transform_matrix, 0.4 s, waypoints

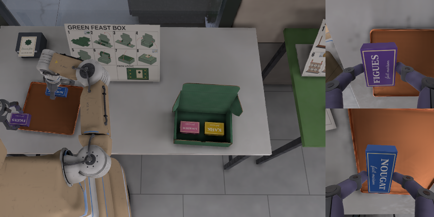R 466 -78 91, 8 26 -96, -96 29 0, 39, tips 0 -28 146, 0 28 146. L 350 86 108, -3 -14 -99, 96 -26 1, 49, tips 0 33 146, 0 -33 146. Base. Camera -149 -454 1297, 33 -7 -94, -20 -98 1
right matrix: -0.282 -0.956 0.081 0.466 -0.919 0.293 0.263 -0.078 -0.275 0.000 -0.961 0.091; gripper: 0.039; thumb: 0.000 -0.028 0.146; index: 0.000 0.028 0.146
left matrix: 0.261 0.965 -0.032 0.350 0.954 -0.263 -0.141 0.086 -0.145 0.007 -0.989 0.108; gripper: 0.049; thumb: 0.000 0.033 0.146; index: 0.000 -0.033 0.146
base: 0.000 0.000 0.000

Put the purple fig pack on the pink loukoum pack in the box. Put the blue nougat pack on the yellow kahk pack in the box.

right matrix: -0.087 -0.996 0.024 0.375 -0.957 0.090 0.276 -0.103 -0.277 0.001 -0.961 0.141; gripper: 0.024; thumb: 0.000 -0.018 0.143; index: 0.000 0.014 0.142
left matrix: 0.006 1.000 -0.003 0.337 0.990 -0.007 -0.138 0.118 -0.138 -0.002 -0.990 0.157; gripper: 0.035; thumb: 0.000 0.023 0.144; index: 0.000 -0.018 0.144
